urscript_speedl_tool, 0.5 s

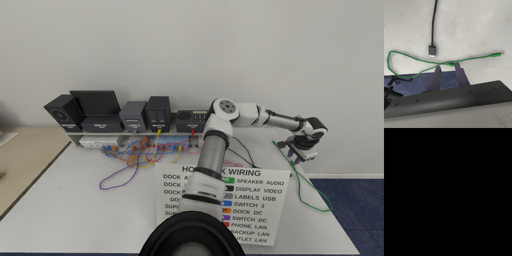R 502 544 360, 24 97 4, -18 0 98, 32. Base. Head 0 43. Camera 626, 0 68 73, 100 0 0

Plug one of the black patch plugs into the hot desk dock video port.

speedl(in_tool([0.009, -0.010, 0.035, 0.01, 0.01, 0.06]), a=5)
rq_move(181)
set_base([0.000, 0.000, 0.000])
set_head([0.00, 0.00])
